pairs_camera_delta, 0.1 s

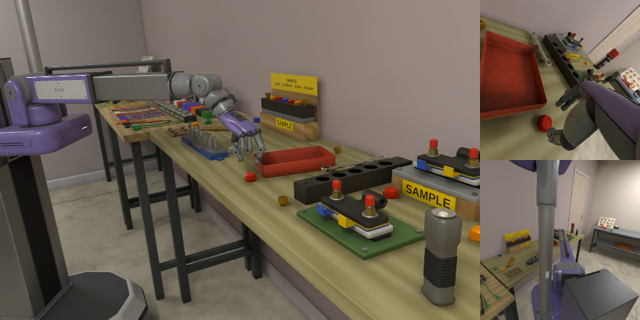R 26 -6 1113, 8 95 29, 82 10 -57, 43, tips 15 19 122, 23 76 123, 6 77 123, -9 32 78, -18 32 70. Base. Camera 387, -8 -95 -29

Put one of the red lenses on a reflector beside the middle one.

position x=+1 y=+9 z=+2 rotation rx=+0.0 ry=+0.6 rz=+0.2 grip=-1 thumb thumb_x=+0 thumb_y=+1 thumb_z=+0 index index_x=+0 index_y=+0 index_z=+0 middle middle_x=+0 middle_y=+0 middle_z=+0 ring ring_x=+0 ring_y=+0 ring_z=-1 little little_x=+0 little_y=+1 little_z=+0 | base forward=+0 left=+0 turn_left=+0.0
